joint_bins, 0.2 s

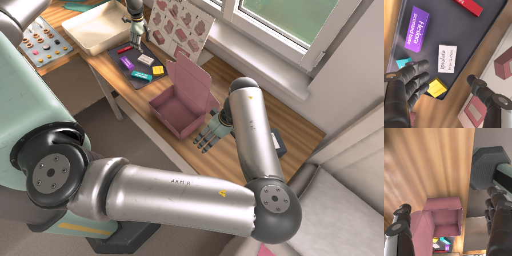R joints 102 58 -109 111 -71 11 -37, 483 -264 980, -2 21 -98, -100 0 2, 126, tips 0 -76 145, 23 74 147, 0 74 147, -23 74 147. L joints 91 39 -113 58 -71 12 -54, 638 398 902, 1 0 -100, 96 26 1, 65, tips 0 42 145, 23 -40 147, 0 -41 147, -23 -41 147. Torso joints 785. Base. Camera 148 -462 1696, 36 33 -87, 72 -69 3

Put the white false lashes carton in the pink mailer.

128 128 128 127 128 128 128 255 128 128 128 128 128 128 128 128 128 128 128 128 112 121 127 115 141 127 126 136 128 128 128 128 127 128 128 128 128 128 128 128 128 128 128 128
